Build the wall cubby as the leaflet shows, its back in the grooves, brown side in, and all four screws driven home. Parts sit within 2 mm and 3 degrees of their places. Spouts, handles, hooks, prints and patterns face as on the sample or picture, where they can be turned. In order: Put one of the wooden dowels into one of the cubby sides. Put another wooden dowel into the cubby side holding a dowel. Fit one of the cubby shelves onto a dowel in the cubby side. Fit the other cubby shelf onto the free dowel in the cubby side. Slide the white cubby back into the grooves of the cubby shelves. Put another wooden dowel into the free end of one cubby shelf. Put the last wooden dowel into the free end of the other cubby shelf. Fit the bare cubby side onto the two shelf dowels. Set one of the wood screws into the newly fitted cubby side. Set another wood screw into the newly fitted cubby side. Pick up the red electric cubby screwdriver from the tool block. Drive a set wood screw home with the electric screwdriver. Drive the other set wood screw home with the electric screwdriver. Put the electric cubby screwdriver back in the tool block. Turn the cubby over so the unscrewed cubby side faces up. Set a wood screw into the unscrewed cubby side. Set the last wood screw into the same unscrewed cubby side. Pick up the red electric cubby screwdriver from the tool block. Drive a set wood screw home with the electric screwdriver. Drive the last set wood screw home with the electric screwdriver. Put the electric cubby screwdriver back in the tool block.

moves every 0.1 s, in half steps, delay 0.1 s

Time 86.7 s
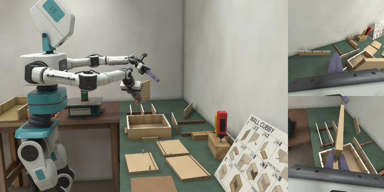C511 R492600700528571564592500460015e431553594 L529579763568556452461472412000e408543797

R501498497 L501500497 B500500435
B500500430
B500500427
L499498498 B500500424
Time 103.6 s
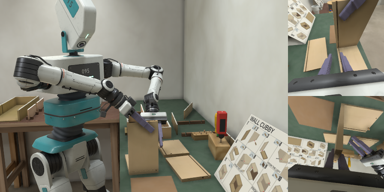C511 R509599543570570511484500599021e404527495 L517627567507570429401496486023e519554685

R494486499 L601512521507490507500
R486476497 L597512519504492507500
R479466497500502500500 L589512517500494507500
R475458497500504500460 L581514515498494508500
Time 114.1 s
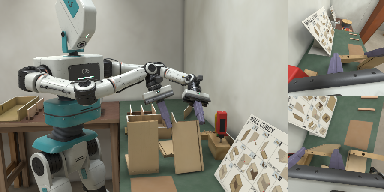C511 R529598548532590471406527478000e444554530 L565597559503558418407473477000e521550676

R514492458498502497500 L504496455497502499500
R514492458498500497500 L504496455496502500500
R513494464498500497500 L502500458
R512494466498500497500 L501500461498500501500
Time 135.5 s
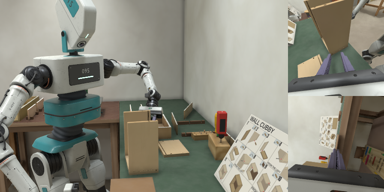C511 R473647489600500508500600500002e363587502 L502627604481564426403500525040e498551720

hold
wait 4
R500488500 L505472504500498504500
R499474498 L508442509504494510500
R497456495502500503500 L512420511506488513500
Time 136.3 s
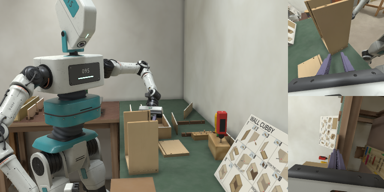C511 R473646489600500508500600500002e363587501 L502625605480564426403499525040e497550720

R494442490506502510500 L514408508506484517500
R494424483508506516500 L516404499509482522500
R493414478512510523500 L517406489509478525500
R500408474521514525500 L518414477510474527500
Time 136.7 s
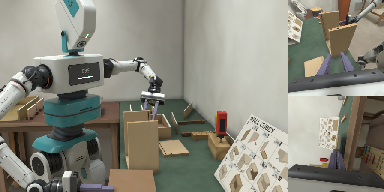C511 R472634487600509505491600503002e354575497 L506605606480566427402485513040e493545724

R510408475528518525500 L519424467510472531500
R522414482532520525500 L519438455510470531500
R529422486536518522500e491476501 L516448450509470530500e542500457
R525446494528512515500e510462486 L511464462507478522500
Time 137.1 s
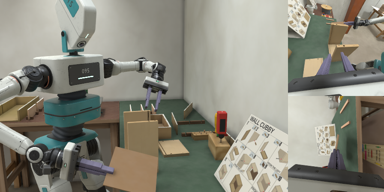C511 R474614481595529495472593524002e345558495 L510589599481567429407464491040e499546719

R516456485523512509500 L507476474503486512500
R514464489517508508500 L504488481501490509500
R512478497513504506500 L504492483501490509500
R512480497510502505500e521454489 L505488482502492506500
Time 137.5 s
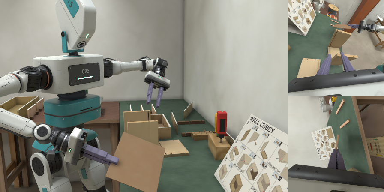C511 R478606481592539495466585540002e347550493 L511583593481568429414453478040e504544713

R510482496510502505500e518460491 L505488482502492506500e509506485
R508482495510504505500e512474497 L504490483503492508500
R508482495511504507500e504494500 L504492483503492508500
R512472497519502512500e509494499 L507480462504482514500
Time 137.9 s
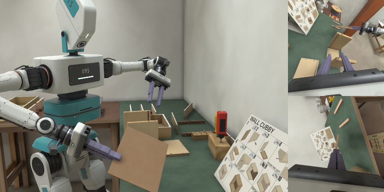C511 R480603480590543496464581547002e352542491 L512581589482567428418449473040e507545710

R519462500528500518500e520488494 L513470438507470526500
R520460502527500516500 L514468418506464532500
R513474501518500510500 L515472408507460533500
R504488500509500504500 L509476402505458535500
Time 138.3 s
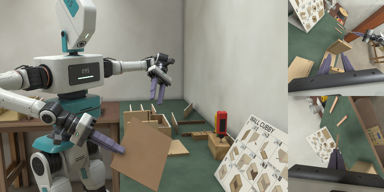C511 R483597479585553501457569558002e355540490 L515576579484568428432440458040e514543698

L507480399505456535500
L505486395505456535500
L499492394505456535500
R500498500 L493502396504456536500
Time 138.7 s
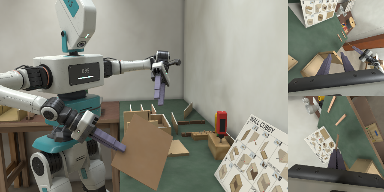C511 R484595479583556504454564562002e356539490 L517571554489568427471428437040e521539677

L489508396503456534500
L482516400504456533500e493482403
L475522405504456533500e486482407
L474526417504460528500
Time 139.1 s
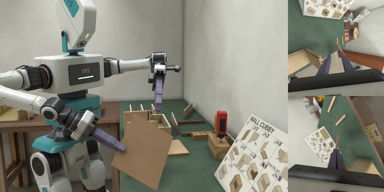C511 R484595479583556504454564562002e356539490 L515573531495569427513428431040e522536655

L476526432503466524500
R501498502 L482522452502476518500
L487514473502486511500
L494508487500492504500
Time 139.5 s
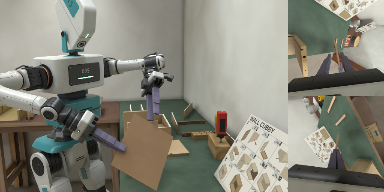C511 R484595479583556504454564562002e356539490 L510578516500570429542435436040e518535639

hold
hold
hold
L500508493
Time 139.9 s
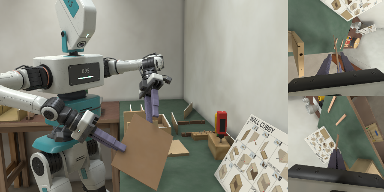C511 R484595479583556504454564562002e356539490 L509579514501570429546436438040e517535637

L501516483498500501500
L501524476
L502526473
L502526473
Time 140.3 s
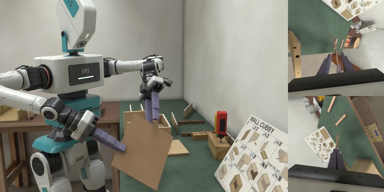C511 R484595479583556504454564562002e356539490 L509582511501570429546436438040e517537634

L501524476500500500460
L500518481
L500510488
L500504496
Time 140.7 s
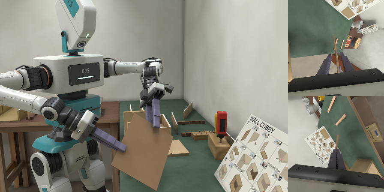C511 R484595479583556504454564562002e356539490 L509587506501570429546437438036e514540629

L502502499
hold
hold
hold
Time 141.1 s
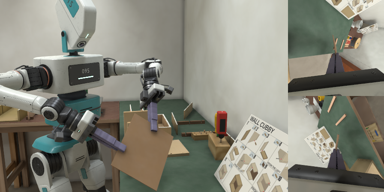C511 R484595479583556504454564562002e356539490 L509588505501570429546436438002e514541628

hold
hold
R500500500500500500538
hold
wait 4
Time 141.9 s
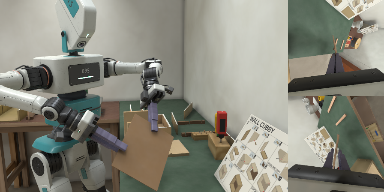C511 R484595479583556504454564562030e356539490 L510588505501570429546437438002e514541628

hold
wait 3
R496498500
R488492500
R478484499
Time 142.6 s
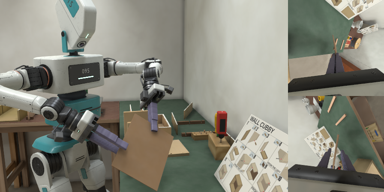C511 R483595479583556504454564562040e356539490 L509588505501570429546437438002e514540628

R467478500
R461474499
R461472499
R467478500
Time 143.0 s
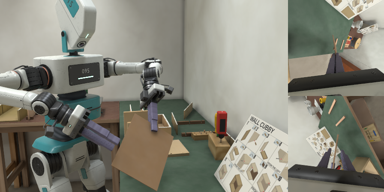C511 R476590479583555504454564562040e349540492 L509588505501570429546436438002e514540628

R477484501
R486490500
hold
hold
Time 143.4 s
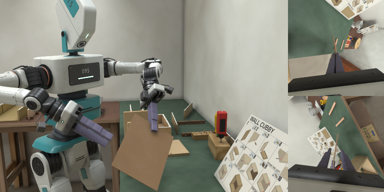C511 R472587478583556504454564562040e343541494 L509588505501570429546437438002e514540628

hold
R494492528491490508500
R485484555481480515500 L500494500497502499500
R480478577474474519500 L502470511497508495500
R482478592470468524500 L506442520496516490500
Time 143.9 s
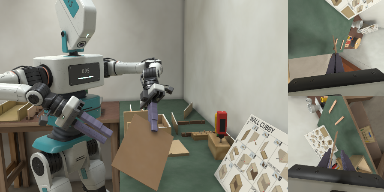C511 R470585484580560506447565554040e342541495 L509588505501570429545436438002e514540628

R486482601464464525500 L511416529496524486500
R493488604461462525500 L517404534496532479500
R500494604463462524500e560450483 L519398538495538473500
R505498606462464522500e579434486 L521400541494540468500
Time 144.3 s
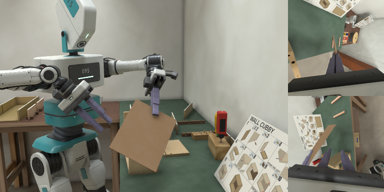C511 R466581506566575506425564519040e348536493 L512571511496569427526431433002e516535634

R513498606460464518500 L524406542494540464500
R520500606460462518500 L524412542494542461500
R527498606459462517500 L522424543495542458500
R534496606457462515500 L522432543495540458500
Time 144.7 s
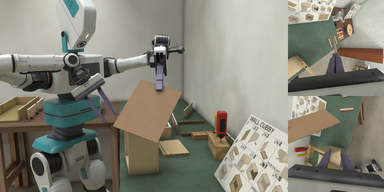C511 R469580529553585498417551478040e369520491 L516550520491568427485427433002e517528640

R540494605457464511500e650414566 L521438544497538457500
R548490602456464509500e647418589 L520444547500536455500
R554488601455466507500e638432609 L516450547503536456500
R557486597454468506500e622448622 L512458549505536456500
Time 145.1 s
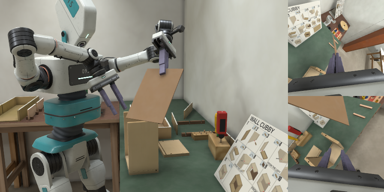C511 R476579548548586484423533446040e402502505 L520538529492570429449436443002e517522645

R555486583458470505500e595466617 L507466552510534456500
R551488569466474503500e569480601 L499470555513532456500
R539492546476482499500 L488480560519532459500
R527496528485490498500 L479490563525532465500
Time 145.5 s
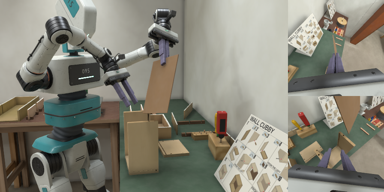C511 R489576570550580466439505421040e423493531 L522529542500577436415466460002e516516649

R515498512 L468504565530530472500
R504498502499498498500 L461518562534526479500
R500500500500498500500 L460526553532520487500
L465528541526514493500
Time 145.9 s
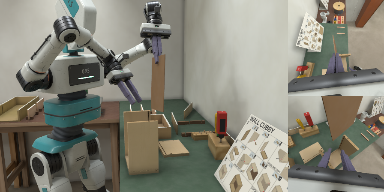C511 R493575573552576463442500418040e427493537 L516529556506589454403494477002e513510650

L477522527518508498500
L485514514510506501500
L492508505
hold
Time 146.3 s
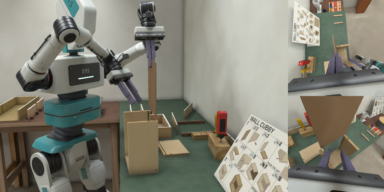C511 R493575574552577463443499418040e427493537 L510534563505594467401500484002e512508649

hold
hold
L501502502
L499504503
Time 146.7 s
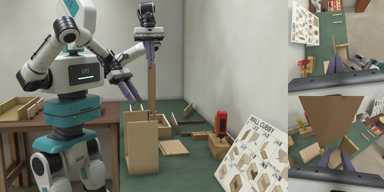C511 R493575573552577463443499418040e427493537 L510535563505594467401500485002e513509649

L499506503
L498508501
L498508501
L498506501
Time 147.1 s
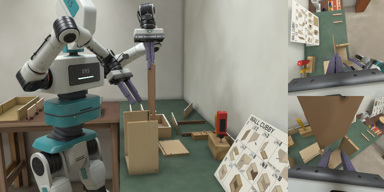C511 R493575573552577463443499418040e427493537 L510536563505594467401500485002e513509650

hold
L500500500
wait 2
L500500500
L500502500
L500504500
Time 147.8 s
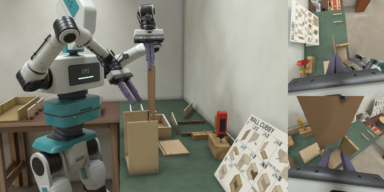C511 R493575573552577463443499418040e427493537 L510537563505594467401500484002e513510651

L498504501
L498506501
L500508500
L501508502
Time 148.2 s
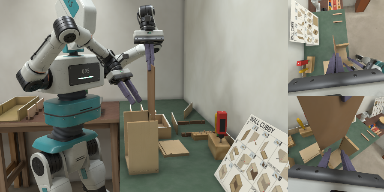C511 R493575573552577463443499418040e427493537 L509538563505594467401500485002e514510651

L500508500
hold
R499500498
hold
